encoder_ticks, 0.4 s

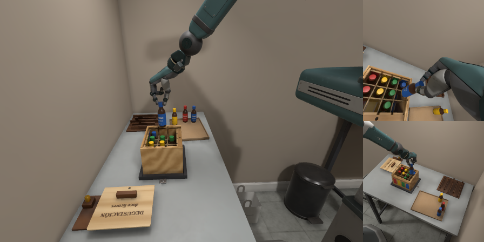R joints -65 46 95 2 0, 320 583 1042, 0 0 -100, 43 90 0, 5, tips 15 33 125, 15 63 126, 6 44 69. Torso joints 810. Base. Camera -320 537 1254, 91 -5 -42, -6 -100 -1
1313,2574,3126,2070,2048,5,15,33,125,15,63,126,6,44,69,810,0,0,2048

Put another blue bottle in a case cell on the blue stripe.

1314,2587,3120,2062,2048,0,16,38,123,16,58,124,6,44,69,810,0,0,2048
